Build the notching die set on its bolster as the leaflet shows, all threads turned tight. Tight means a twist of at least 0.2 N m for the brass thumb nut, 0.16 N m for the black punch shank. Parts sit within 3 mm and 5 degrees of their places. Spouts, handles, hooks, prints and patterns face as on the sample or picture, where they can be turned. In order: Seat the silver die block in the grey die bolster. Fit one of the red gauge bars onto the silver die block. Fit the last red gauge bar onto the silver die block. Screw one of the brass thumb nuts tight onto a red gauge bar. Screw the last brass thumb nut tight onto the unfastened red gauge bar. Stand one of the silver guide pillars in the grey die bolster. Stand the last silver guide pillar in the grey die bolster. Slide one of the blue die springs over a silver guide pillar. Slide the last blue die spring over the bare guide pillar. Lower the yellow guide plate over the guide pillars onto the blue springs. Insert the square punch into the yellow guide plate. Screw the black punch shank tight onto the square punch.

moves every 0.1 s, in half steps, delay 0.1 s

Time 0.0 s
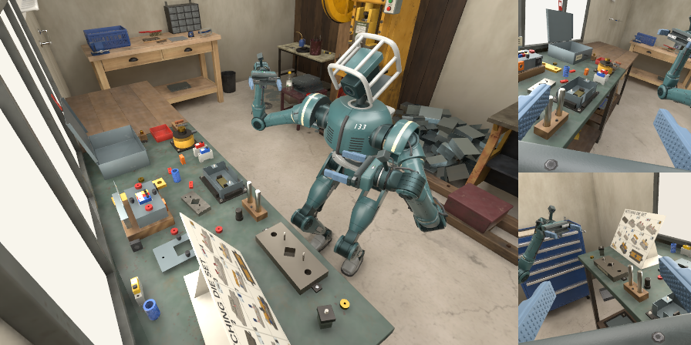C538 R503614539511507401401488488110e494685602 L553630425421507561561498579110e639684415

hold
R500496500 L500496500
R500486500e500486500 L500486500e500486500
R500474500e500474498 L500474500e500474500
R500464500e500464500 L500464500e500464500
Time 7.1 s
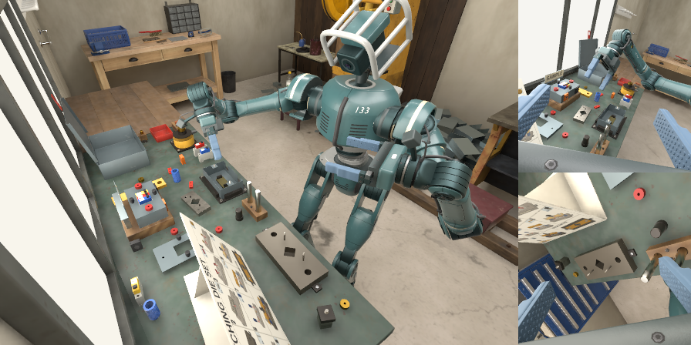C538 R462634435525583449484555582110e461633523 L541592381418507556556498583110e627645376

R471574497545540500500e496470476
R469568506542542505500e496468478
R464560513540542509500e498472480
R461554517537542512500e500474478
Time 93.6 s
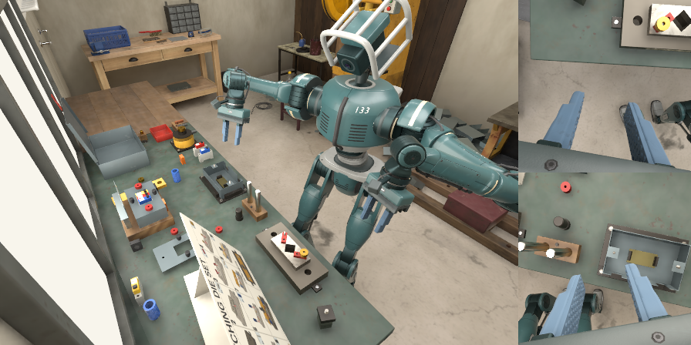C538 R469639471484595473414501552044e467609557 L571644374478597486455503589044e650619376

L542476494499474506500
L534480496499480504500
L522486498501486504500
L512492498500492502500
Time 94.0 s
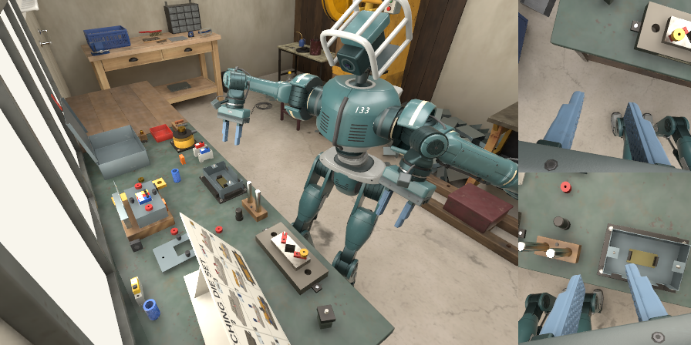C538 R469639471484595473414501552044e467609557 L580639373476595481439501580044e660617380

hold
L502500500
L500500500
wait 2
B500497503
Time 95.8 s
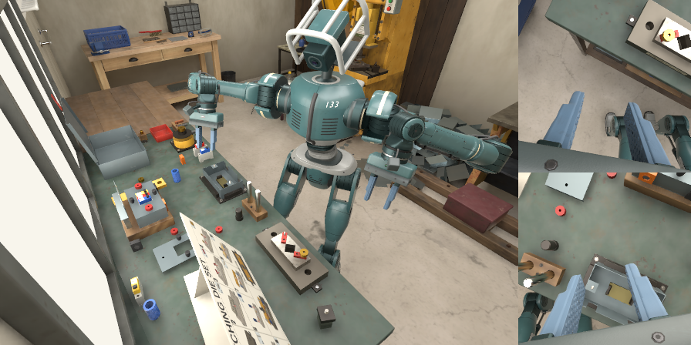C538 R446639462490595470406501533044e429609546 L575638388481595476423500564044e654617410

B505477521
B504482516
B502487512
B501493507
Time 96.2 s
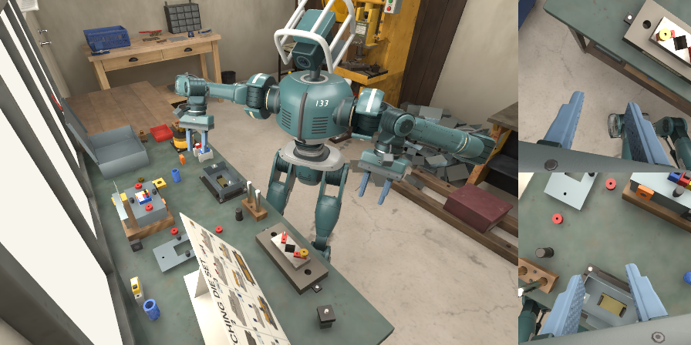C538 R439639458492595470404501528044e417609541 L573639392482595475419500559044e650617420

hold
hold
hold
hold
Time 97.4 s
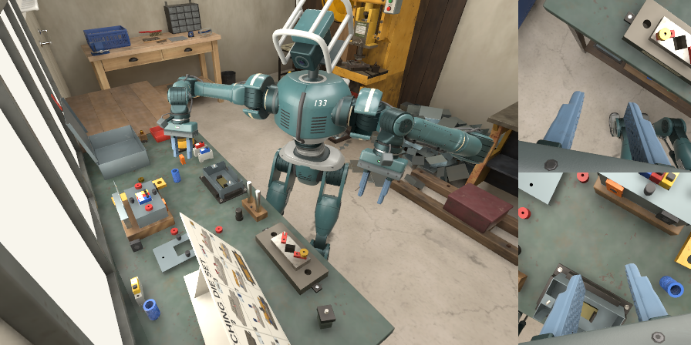C538 R422649464495597476403501524044e416614548 L573639392482595475419500559044e649617422

R415552536510496500500
R415550534510496500500
R417552534510496498500
R417552534510496498500
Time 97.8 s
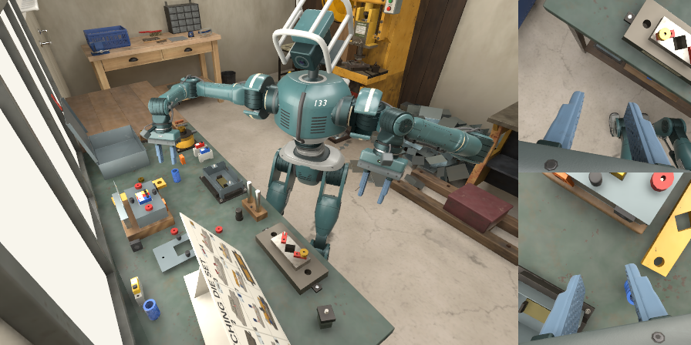C538 R403661471497599483402500521044e418616554 L573639392482595475419500559044e649617422

R415552534510496500500
R417552534510496500500
R417550534508496501500
R417550534508496499500
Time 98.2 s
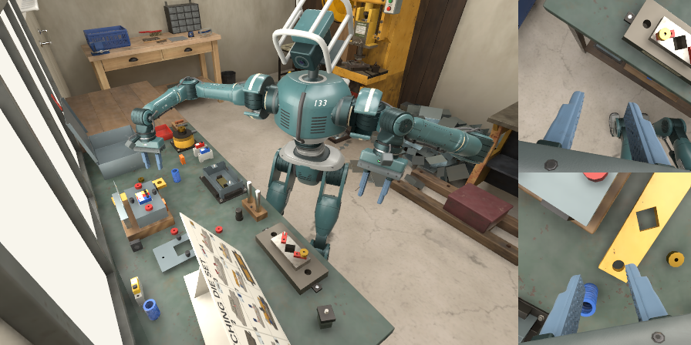C538 R384673479499600491402500518044e418617552 L573639392482595475419500559044e649617422

R418548531510496498500
R424546528510496500500
R437538524506496501500e491500463 Le500500498
R451530519504498501500
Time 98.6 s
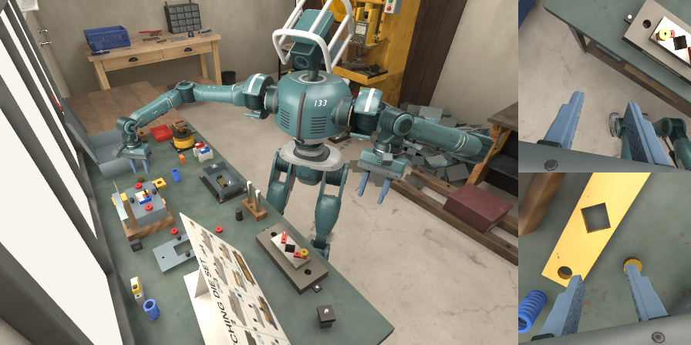C538 R367683486500600497401501515044e415618545 L573639392482595475419500559044e649617422

R466520512504498501500
R477514508
R489506504
R496500501
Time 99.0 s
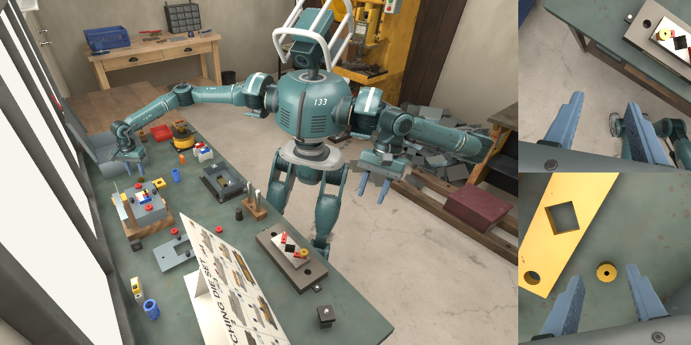C538 R360687488500600499401500513044e414619539 L573639392482595475419500559044e649617422

hold
hold
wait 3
R502502498
hold
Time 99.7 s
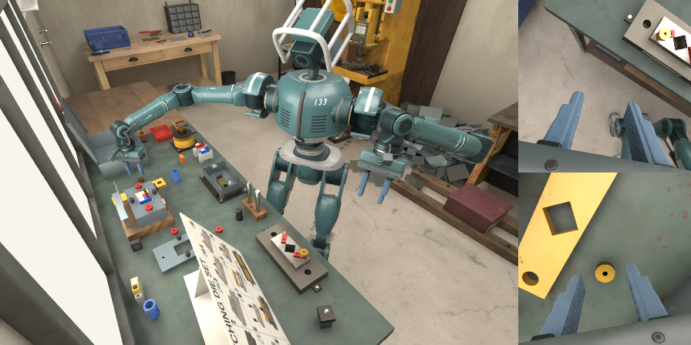C538 R360687488500600499401500513044e414619539 L573639392482595475419500559044e649617422

hold
hold
R501506504
R501512508502500500500
R503524514
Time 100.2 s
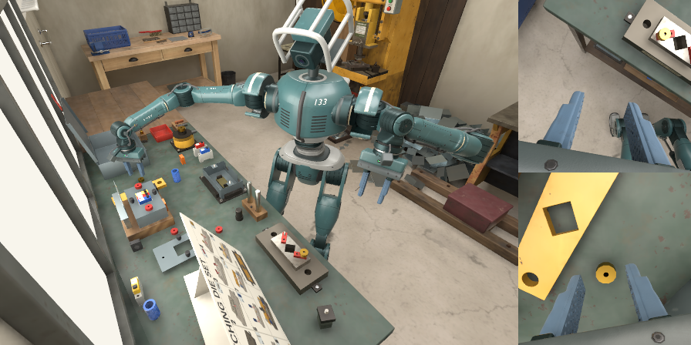C538 R360688488500600500401500513044e414619539 L573639392482595475419500559044e649617422

R503534516
R502538512
R501534506
R500524502
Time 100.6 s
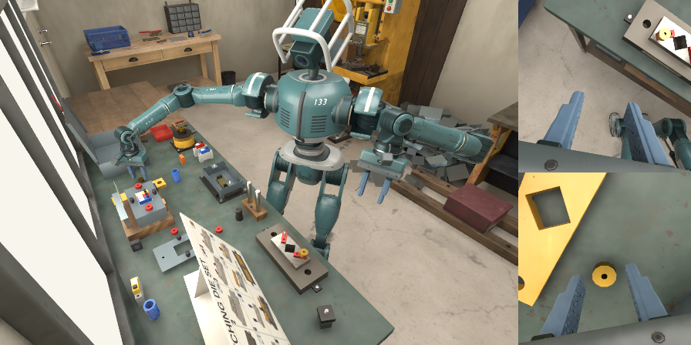C538 R361696491500600500401500513044e414620540 L573639392482595475419500559044e649617422

R500516500
hold
R502502500
hold
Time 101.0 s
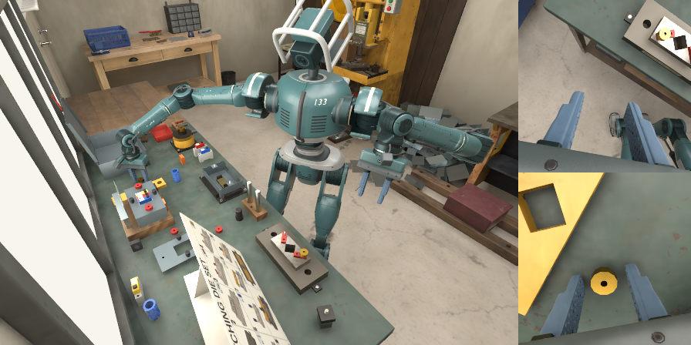C538 R361699491500600500401500513044e414621539 L573639392482595475419500559044e649617422

R500500500
R500500500500500500460
R500500500500500500460
R500500500500500500460
R500500500500500500466
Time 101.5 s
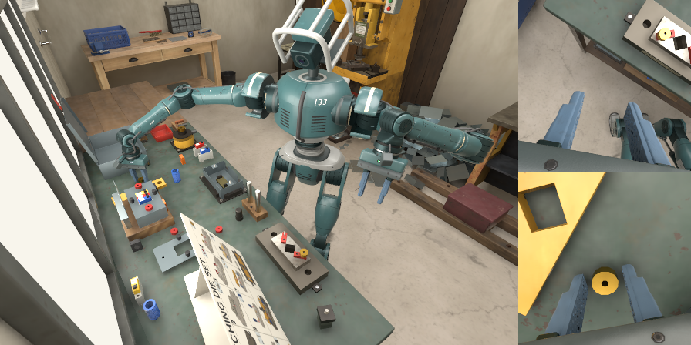C538 R361699491500600500401500513033e414621539 L573639392482595475419500559044e649617422

hold
hold
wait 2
R500492500
R502480500
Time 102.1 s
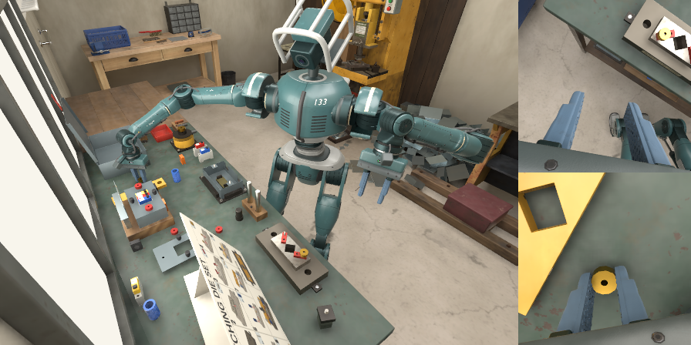C538 R361699491500600500401500513023e414621539 L573639392482595475419500559044e649617422

R511466494
R524456485
R544458474500498500500
R560466462
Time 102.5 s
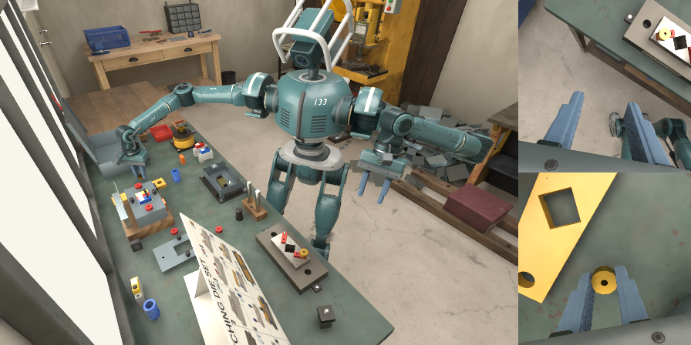C538 R364692490500600500401500513023e415619542 L573639392482595475419500559044e649617422

R575476456500498498500
R584482450500496498500
R588486447
R590488447500496498500
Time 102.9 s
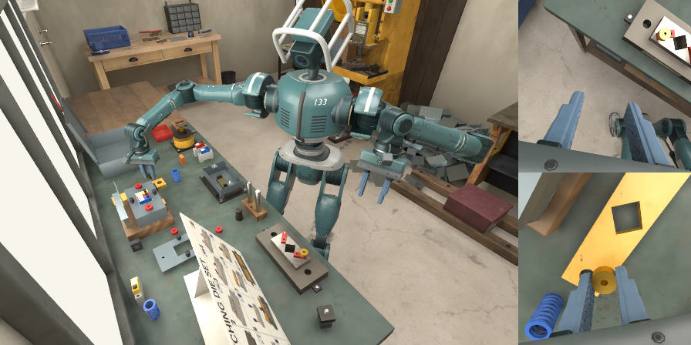C538 R380686480500600500401500511023e415618545 L573639392482595475419500559044e649617422

R590490447
R592488446500496500500
R592488446500496500500
R590488447
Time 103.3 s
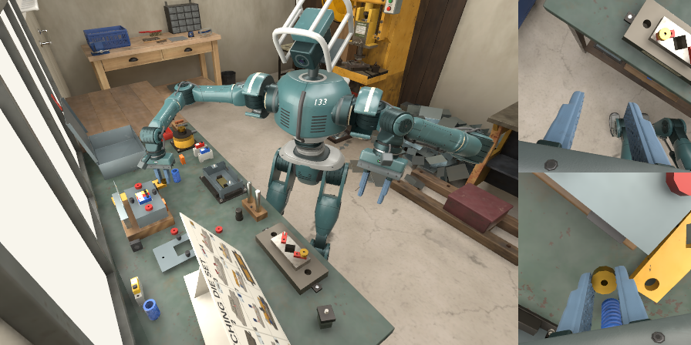C538 R400683469500600500400500508023e415618542 L573639392482595475419500559044e649617422

R590490447500496498500
R590490447
R592488446500496498500
R592488446500496500500
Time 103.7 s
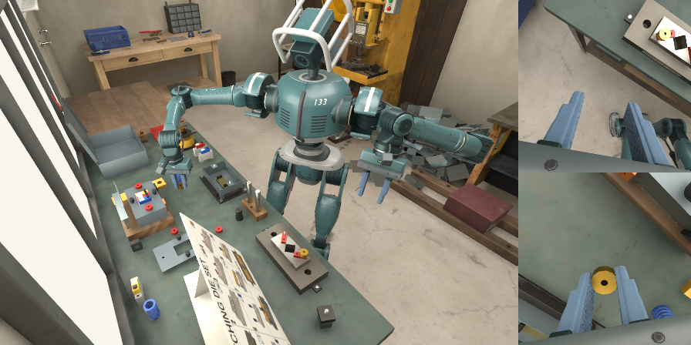C538 R420681457500600500400500506023e413619532 L573639392482595475419500559044e649617422

R590488447500496500500
R589488445
R590488447500496500500
R592488446
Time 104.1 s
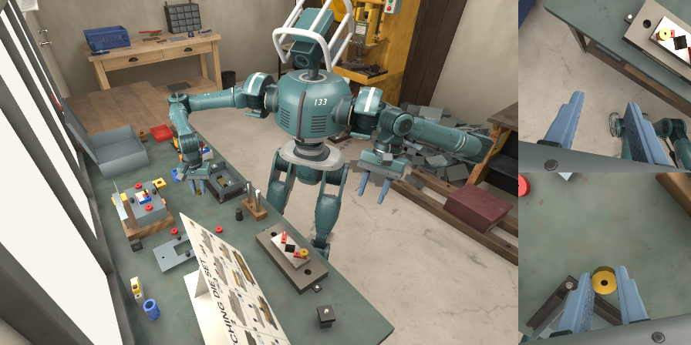C538 R440678445500600500400500503023e414621515 L573639392482595475419500559044e649617422

R592488446500496498500
R590490447
R590490447500496500500e537434412 Le500500498
R590488447e543428413
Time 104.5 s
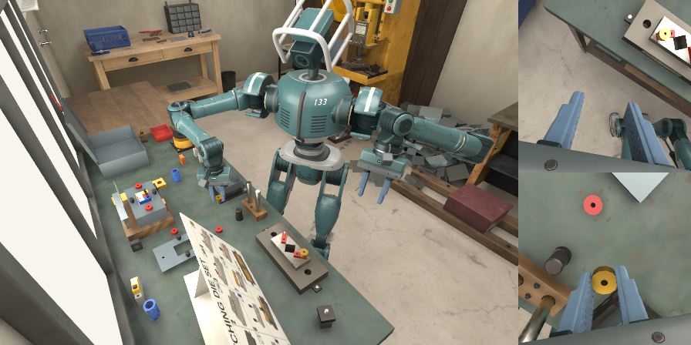C538 R460676433501600501400501501023e419622496 L573639392482595475419500559044e649617422

R588484447498498500500 Le500502498
R590490449500496498500
R590488447498496498500
R590490447498496500500
